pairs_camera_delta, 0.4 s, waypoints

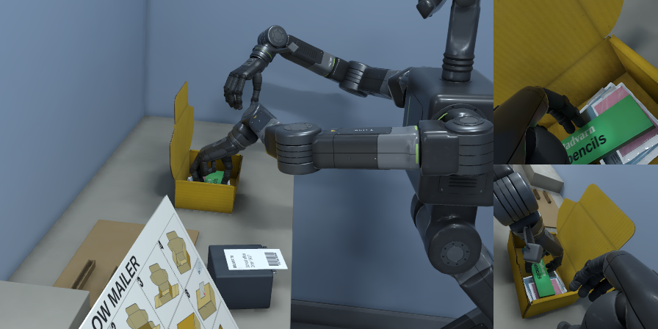R -3 -169 1725, -8 99 13, -70 4 -72, 39, tips 15 20 125, 21 74 125, 4 74 125, -12 75 121, -28 77 109. L -97 45 1626, -14 92 37, 99 15 -2, 44, tips 15 -12 124, 24 -71 125, 6 -72 125, -10 -43 56, -22 -42 51. Base. Camera 1502, 8 -93 -37

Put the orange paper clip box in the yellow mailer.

R: position x=+0 y=+0 z=+0 grip=+1 thumb thumb_x=+0 thumb_y=+0 thumb_z=+0 index index_x=+0 index_y=+0 index_z=+0 middle middle_x=+0 middle_y=+0 middle_z=+0 ring ring_x=+0 ring_y=+1 ring_z=+0 little little_x=+0 little_y=+1 little_z=+0 | L: position x=+0 y=+0 z=+0 grip=+22 thumb thumb_x=+0 thumb_y=+6 thumb_z=+0 index index_x=+0 index_y=-15 index_z=+0 middle middle_x=+0 middle_y=-14 middle_z=+0 ring ring_x=+0 ring_y=+2 ring_z=+6 little little_x=+1 little_y=+2 little_z=+5 | base forward=+0 left=+0 turn_left=+0.0
